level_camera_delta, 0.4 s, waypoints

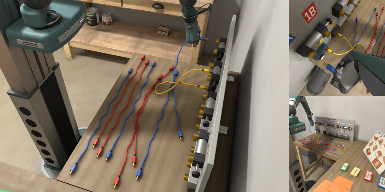R 260 678 1062, 45 69 57, -24 70 -67, 0, tips 18 35 106, 19 52 109, 7 45 62. Base. Camera 874, 0 71 71, 100 0 0

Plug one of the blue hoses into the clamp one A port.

R525504493501505500500t502513493i503487491m500499500 B500500499
